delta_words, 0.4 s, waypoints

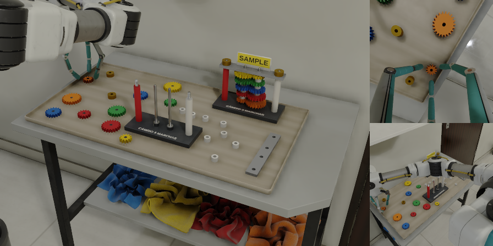R -319 704 1356, 0 100 0, -88 0 48, 51, tips 0 -32 200, 28 16 200, -28 16 200. Base. Camera 739, 0 55 83, 100 0 0

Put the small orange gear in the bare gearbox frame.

R down 23 tipaway 1 open 1i500500500m500500500 B500500500
